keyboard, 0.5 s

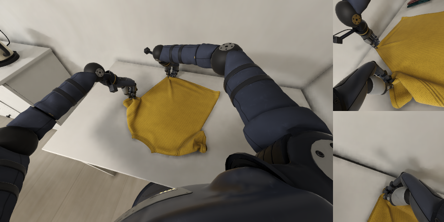R 17 514 653, 0 100 0, 57 0 82, 0, tips 16 40 125, 22 53 127, 2 48 125, -12 47 122, -28 49 109. L -184 502 453, 3 100 -4, -76 0 -65, 0, tips 14 -41 125, 22 -52 126, 5 -52 126, -12 -47 121, -27 -48 110. Base. Head -22 54. Camera 533, 0 81 58, 100 0 0

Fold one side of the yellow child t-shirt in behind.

R> d6 r14 s2 i1 j2 thumb 0 1 0 L> d2 r33 s3 e3
